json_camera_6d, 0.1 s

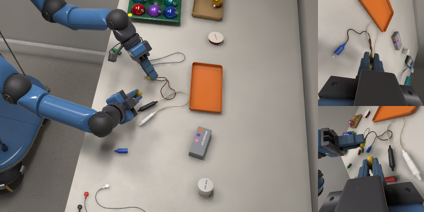R -79 -35 1698, 43 -41 81, 51 84 15, 13. L -23 -108 1743, 52 80 31, 26 19 -95, 12. Camera 1398, 7 -61 -79
{"right": {"position": [-0.079, -0.035, 1.698], "rotation": [0.745, -0.351, -0.568, 0.514, 0.844, 0.152], "gripper": 0.013}, "left": {"position": [-0.023, -0.108, 1.743], "rotation": [0.815, -0.570, 0.107, 0.260, 0.194, -0.946], "gripper": 0.012}}

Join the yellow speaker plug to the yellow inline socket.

{"right": {"position": [-0.079, -0.046, 1.703], "rotation": [0.853, -0.124, -0.508, 0.333, 0.878, 0.345], "gripper": 0.000}, "left": {"position": [-0.019, -0.110, 1.740], "rotation": [0.792, -0.566, 0.229, 0.301, 0.035, -0.953], "gripper": 0.000}}
